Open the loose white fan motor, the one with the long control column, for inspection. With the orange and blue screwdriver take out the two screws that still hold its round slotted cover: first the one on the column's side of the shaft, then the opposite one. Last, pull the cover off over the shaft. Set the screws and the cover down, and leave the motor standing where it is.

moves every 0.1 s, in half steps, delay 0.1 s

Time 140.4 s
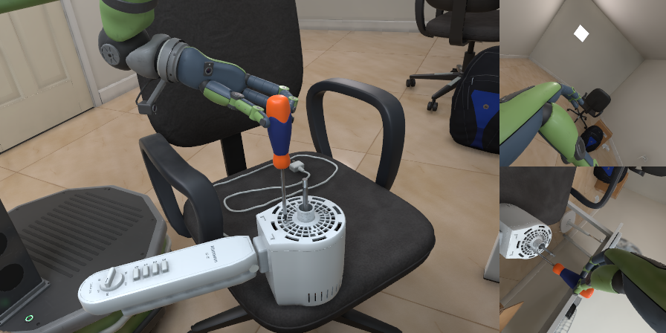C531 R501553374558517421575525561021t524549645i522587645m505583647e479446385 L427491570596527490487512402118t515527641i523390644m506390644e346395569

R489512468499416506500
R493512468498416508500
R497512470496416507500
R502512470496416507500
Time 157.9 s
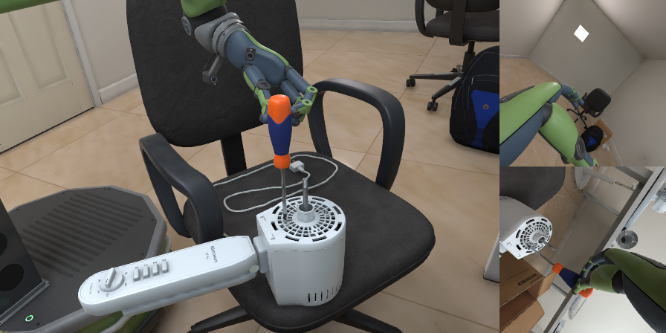C531 R502552378495519402596526500021t526549644i523587645m506583647e482448389 L428491570596527490487512402118t515527641i523390644m506390644e346395570

R493506501500496500500
R493508501502492501500
R491510500502486501500
R489512499501480503500
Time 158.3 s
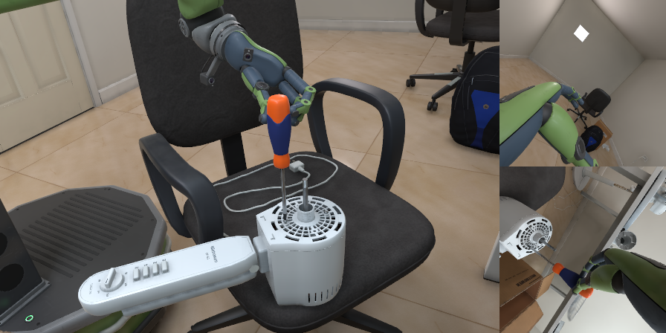C531 R502553378498518402597526503021t526549645i523587645m505583646e482449389 L427491570596527490487512402118t515527641i523390644m506390644e346395570

R485514495501472503500e495506493
R481516493501462503500e491504487
R478516485501448503500e488498483
R477514480500434504500e486492482
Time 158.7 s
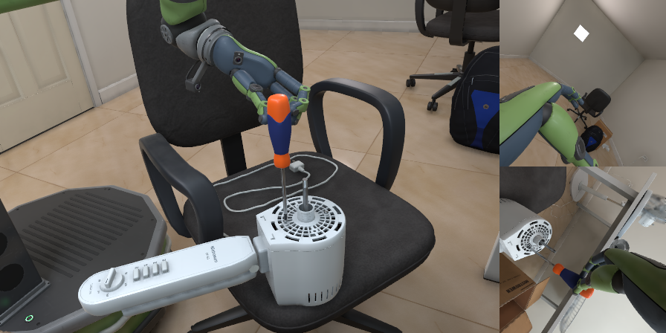C531 R501553378514518402595525518021t524549645i522587645m505583646e482449388 L427492570596527490487512402118t515527641i523390644m506390644e346395570

R478514476501424507500e483488480
R479514474501420507500
R481512471501418507500
R484512470501418507500
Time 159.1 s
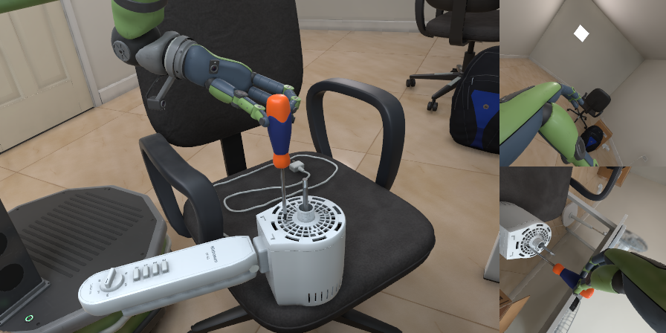C531 R501553375550517415581524553021t524549645i522587645m505583647e479447385 L427491570596527490487512402118t515527641i523390644m506390644e346395570

R487512467499416506500
R491512469499416506500e487500485
R493514468496416507500e487508485
R495514469496416507500
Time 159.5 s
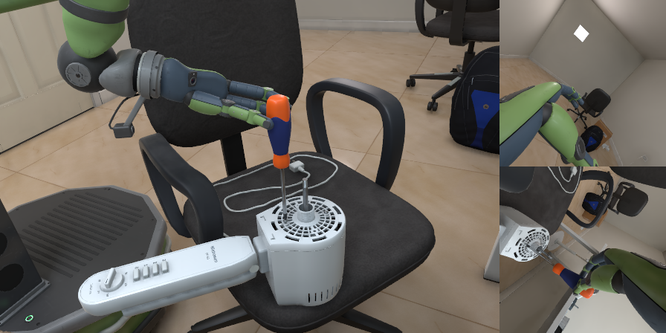C531 R502553372581517444551524582021t524549644i522587645m505583647e477446383 L427491570596527490487512402118t515527641i523390644m506390644e346395570

R500514469496416507500
R504512469495416506500
R508514470495416506500
R513514473496416505500
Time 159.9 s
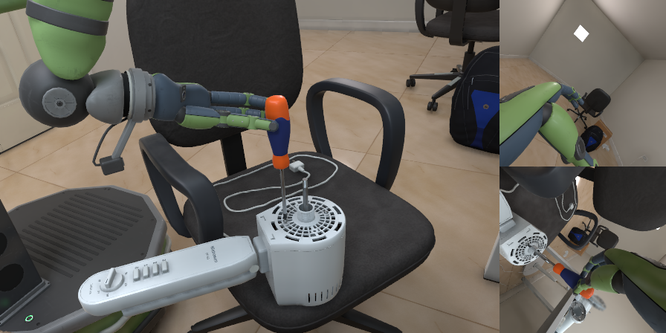C531 R504553369597517485511525596021t524549644i521587645m505583647e475448381 L427491570596527490487512402118t515527641i523390644m506390644e346395570

R516514477496416505500e487538485
R517514479494420504500e486542482
R511514483494440504500
hold
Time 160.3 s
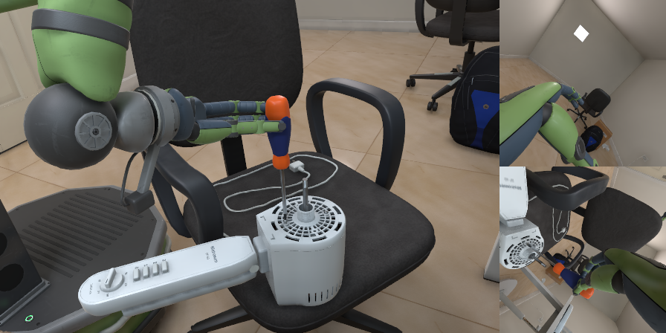C531 R507553368595517527469525592021t524549644i521587645m504583647e474454378 L427491570596527490487512402118t515527641i523390644m506390644e346395570

hold
hold
R497514501
hold
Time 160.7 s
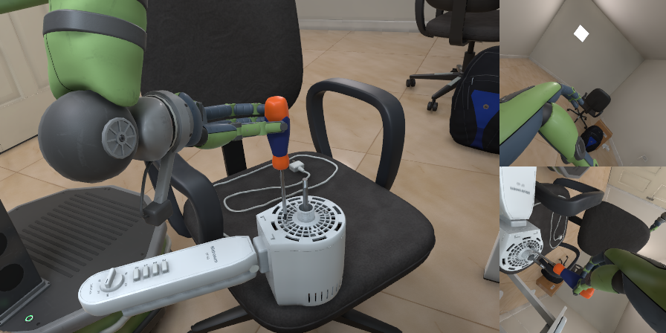C531 R507553368591518536460524588021t524549644i521587645m504583647e473456378 L427491570596527490487512402118t515527641i523390644m506390644e346395569

R497512501493500501500
R498508504493504501500
R497502505493508501500
R496498509496512500500
R496492507496512500500
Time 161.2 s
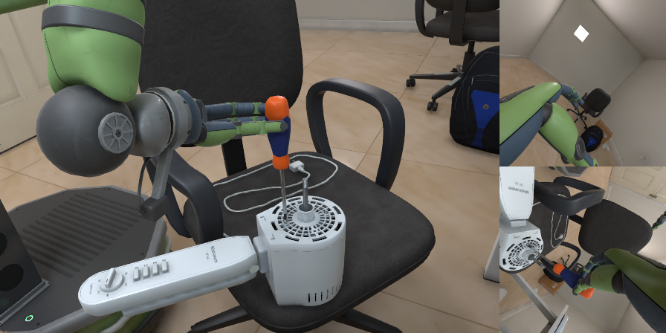C531 R507553368592518534462525589021t525549644i521587645m505583647e473455378 L427491570596527490487512402118t515527641i523390644m506390644e346395569

R497486505
R495482506496520500500
R488484510498544499500
R483488516499574497500
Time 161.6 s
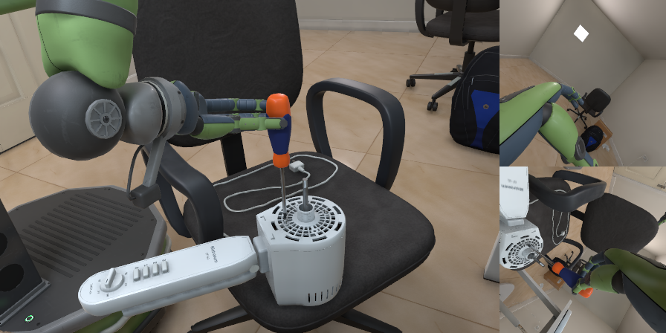C531 R507551369595519525471526592021t527549644i523587645m506583647e474451379 L428491569596527490487512402118t515527641i523390644m506390644e346395569

R479494525501600498500
R480496532500612500500
R482498536499614502500
R486498538501610503500
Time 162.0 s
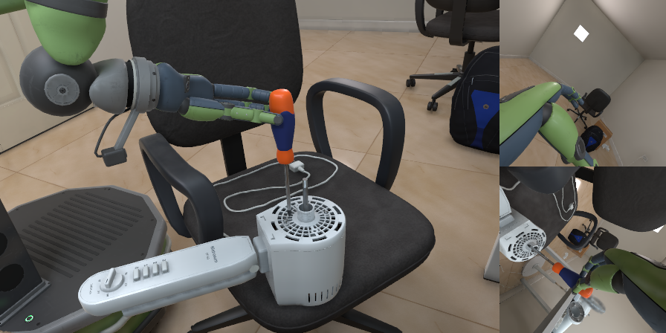C531 R505550370595517474521526594021t527549644i523587645m506583647e473443379 L427491570596527490487512402118t515527641i523390644m506390644e346395569

R490500535501606503500
R495500533502602501500
R498498530500598500500e524512523
R504498529500598500500e523520522
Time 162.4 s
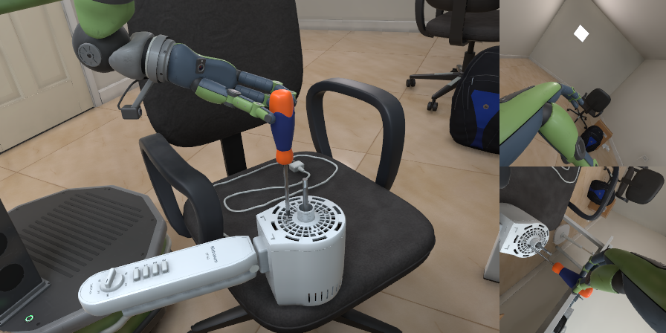C531 R503550373565518426569526567021t527549644i523587645m506583647e476441382 L428491570596527490487512402118t515527641i523390644m506390644e346395569

R508498529500596500500e524520523
R514500527500596500500e525528526
R517502524500596500500e525532526
R516504521500582500500e521534521
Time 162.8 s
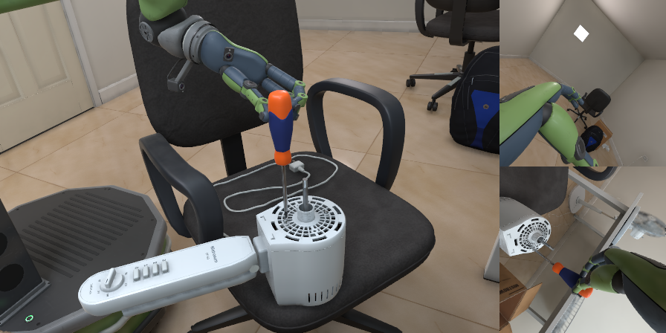C531 R502550375519518403593527523021t527549644i523587645m506583647e479444386 L428491570596527490487512402118t515527641i523390644m506390644e346395570

R507506512501550498500
R499506506501518498500
R496506500501498498500
R496506498
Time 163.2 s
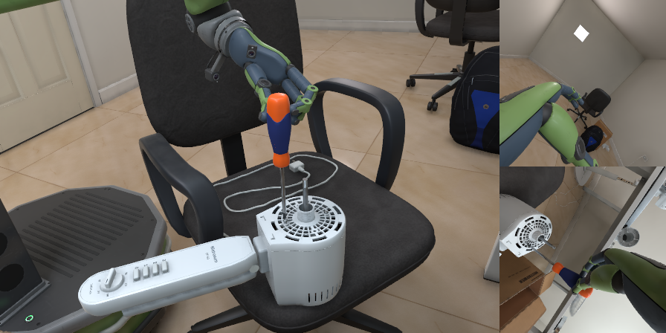C531 R502552377492518402596527497021t527549644i523587645m506583647e482448388 L428491570596527490487512402118t515527641i523390644m506390644e346395570

R496506498
R498504499500498500500
hold
hold
hold
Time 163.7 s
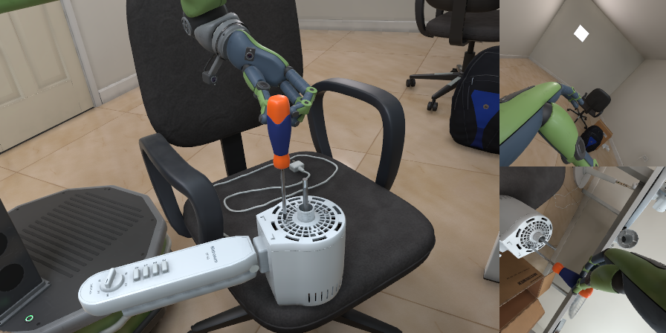C531 R502552378495518402596526500021t526549644i523587645m506583647e482448389 L427491570596527490487512402118t515527641i523390644m506390644e346395570

R496496498
R496492498
R497492501
R497494501497498501500
R497500501
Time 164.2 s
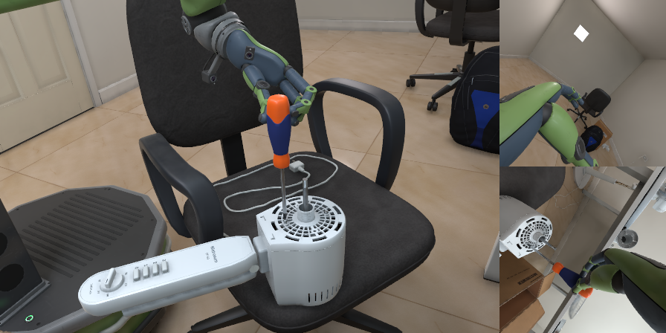C531 R502552378495519402596527500021t527549644i523587645m506583647e482448389 L428491570596527490487512402118t515527641i523390644m506390644e346395570

R498504499
R498506499
R497506501
hold
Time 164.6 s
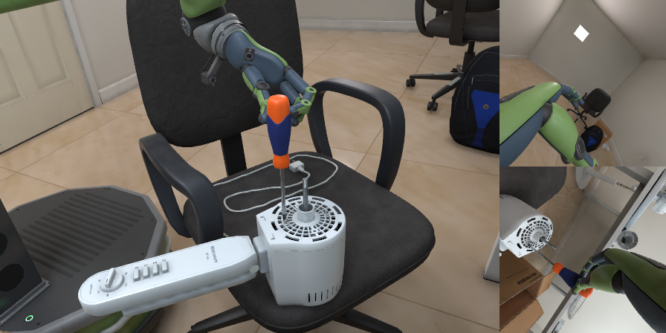C531 R502552378495517402596527500021t527549644i523587645m506583647e482448389 L428491570596527490487512402118t515527641i523390644m506390644e346395570

hold
R497504501
hold
hold
R496500498
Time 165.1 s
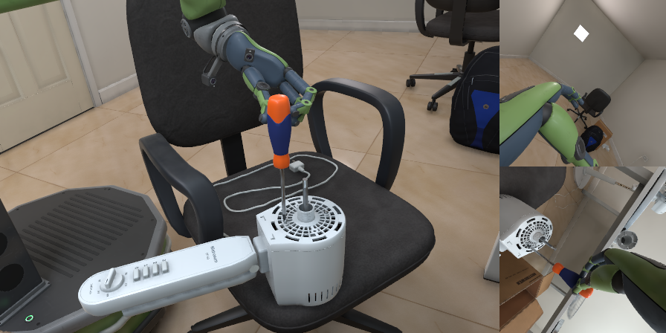C531 R502552378496517402597526500021t526549645i523587645m506583647e483449389 L428491570596527490487512402118t515527641i523390644m506390644e346395570

R496496498
R496494498502502501500
R498494499
R498498499
R497502501501500498500
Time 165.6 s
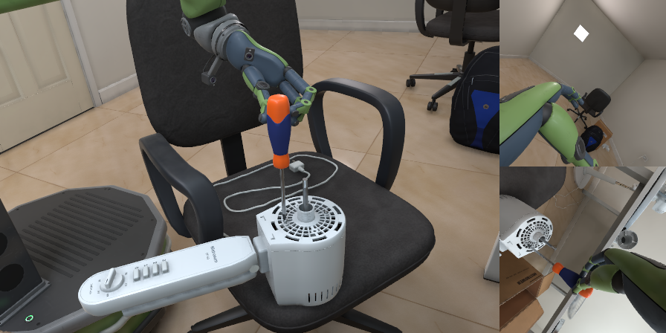C531 R502552378495518402596527500021t526549644i523587645m506583647e483448389 L428491570596527490487512402118t515527641i523390644m506390644e346395570

R497504501
R496506503500498500500e499510497
R495508502500494500500e496512494
R493510501500492500500
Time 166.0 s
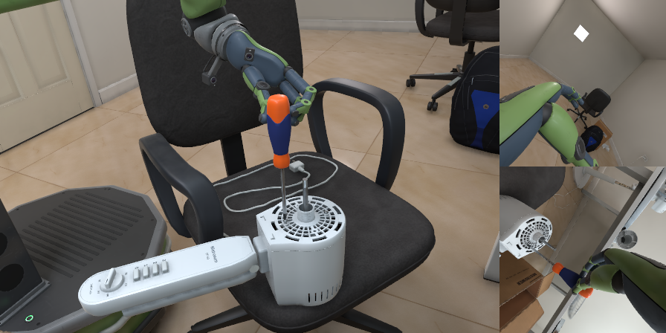C531 R502552378495518402597526500021t526549644i523587645m506583647e483449389 L427491570596527490487512402118t515527641i523390644m506390644e346395570

R491512500502486501500
R489514499502480501500
R486514497501472503500
R480516495501462503500
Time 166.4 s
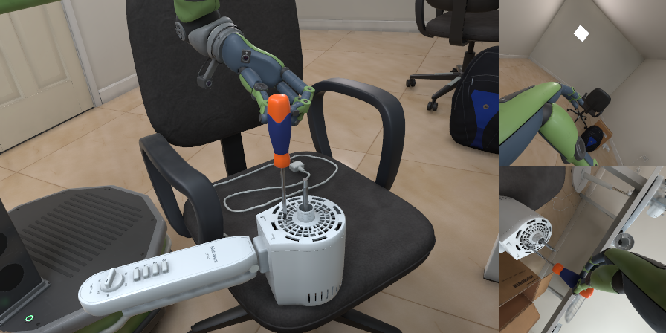C531 R502553378502517401597525506021t525549645i522587645m505583647e482450389 L427491570596527490487512402118t515527641i523390644m506390644e346395569

R479516488500448504500e491498487
R477514480502434505500
R477514475501424507500
R477514473501420507500
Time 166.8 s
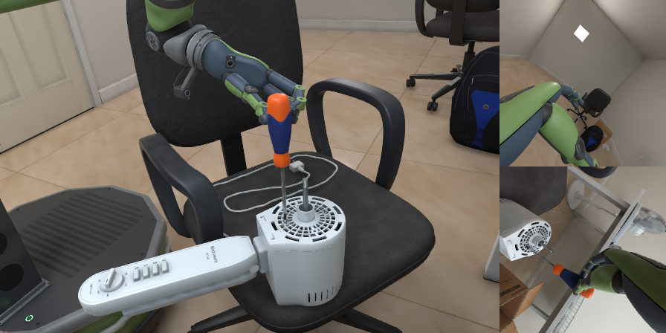C531 R501553377526516405593524529021t524549645i522587645m505583647e481450388 L427491570596527490487512402118t515527641i523390644m506390644e346395570

R480514472501418507500e483494480
R484514470501418507500e480494477
R486512469499416506500
R491514469498416508500
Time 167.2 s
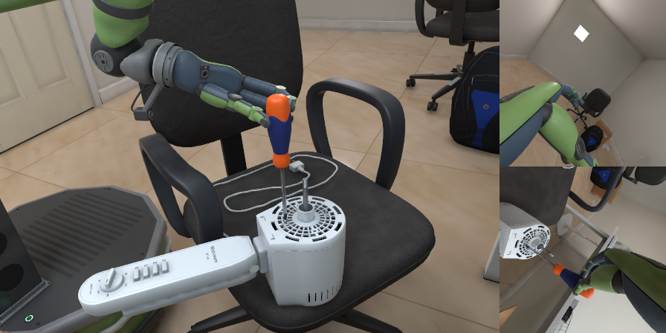C531 R501553374563516424572524565021t524549644i522587645m505583647e479448385 L427492570596527490487512402118t515527641i523390644m506390644e346395570

R493514470496416507500
R497514470496416507500
R500514469496416507500
R504514469496416507500
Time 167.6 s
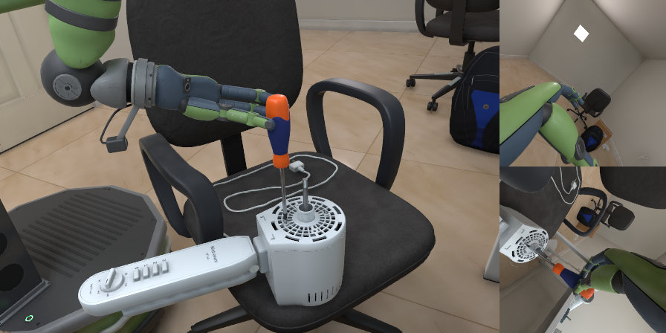C531 R502553371590515459537524590021t524549644i522587645m505583647e477448382 L427491570596527490487512402118t515527641i523390644m506390644e346395570

R510514471496416507500e489528486
R512514475496416505500e480530477
R514514476494416504500e480536477
R515514478494420504500e478536476
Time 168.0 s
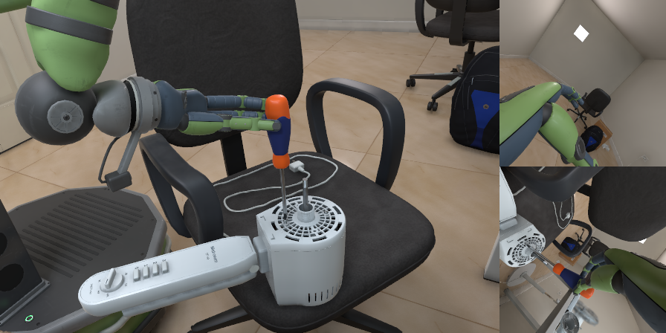C531 R505553369599516496500524597021t524549644i521587645m505583647e475452380 L427491570596527490487512402118t515527641i523390644m506390644e346395570

R512514484494440504500e483528485
hold
hold
hold
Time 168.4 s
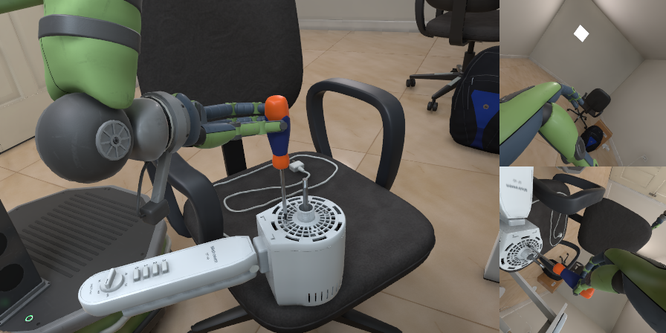C531 R507553368592516535462524589021t524549644i521587645m504583647e472456376 L427491570596527490487512402118t515527641i523390644m506390644e346395569

hold
hold
R496510503495502502500
R497506505495506502500
R496502507493510501500
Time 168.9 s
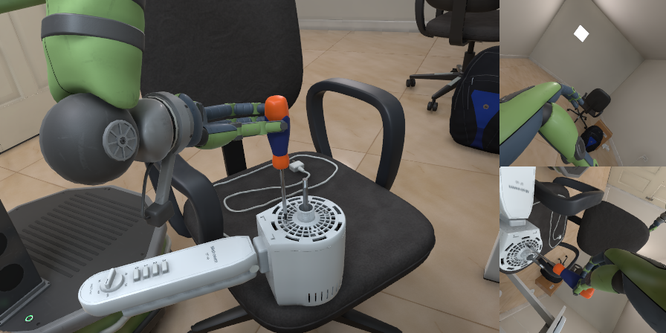C531 R507553368592517536460524589021t524549644i521587645m504583647e471456376 L427491570596527490487512402118t515527641i523390644m506390644e346395570

R497496510494514499500
R498490508
R497484505496510498500
R492484507498530499500
